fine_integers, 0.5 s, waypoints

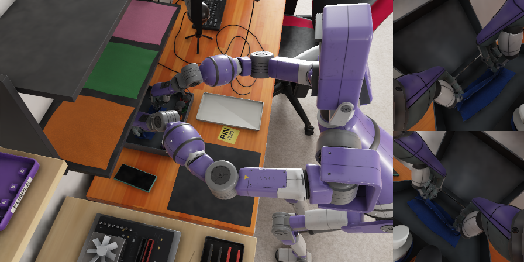R 724 -144 39, 17 5 -98, 98 10 17, 0, tips 16 53 119, 23 55 126, 3 54 125, -13 49 122. L 749 -19 38, 16 -8 -98, -94 29 -17, 0, tips 15 -48 121, 23 -57 125, 3 -54 124, -13 -51 122. Base. Camera 363 683 1128, 14 -56 -82, -97 -23 -1
72413,-14380,3912,20316,22594,2259,0,1578,5267,11921,2261,5499,12550,277,5372,12497,-1257,4919,12197,74931,-1899,3772,-18074,24552,-2377,0,1545,-4807,12146,2285,-5695,12539,317,-5438,12408,-1270,-5065,12165,0,0,0

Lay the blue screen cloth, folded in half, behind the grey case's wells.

71798,-14337,3277,20528,22793,1886,0,1941,7327,10679,1969,3319,11511,451,4320,11930,-1258,4913,12198,74395,-1756,3333,-18077,24905,-1923,0,1952,-7380,10621,1976,-3621,11565,473,-4513,11964,-1271,-5059,12166,1,11,0
